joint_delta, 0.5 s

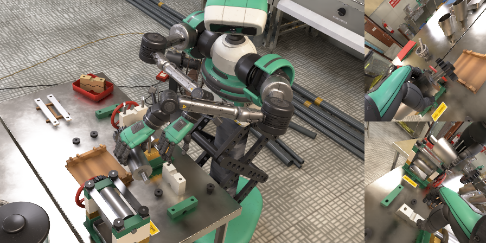R joints 107 -10 -92 81 63 -87 90, 458 207 145, 0 0 -100, 100 4 0, 48, tips 15 15 125, 21 78 125, 4 78 125, -13 79 122, -27 80 110. L joints 117 47 -97 82 90 -64 20, 635 207 236, -1 0 -100, -95 30 1, 40, tips 19 -18 124, 21 -74 125, 4 -72 126, -13 -74 122, -28 -77 109. Torso joints 239. Base. Camera 1174 1072 1183, -50 -60 -62, -80 60 7

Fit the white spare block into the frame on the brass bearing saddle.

R403497497500406488518501t500500500r500500500l500500500 L504499501502499495502486t502449477i499531490m501516494r500507498l501503500 T501 B500500500
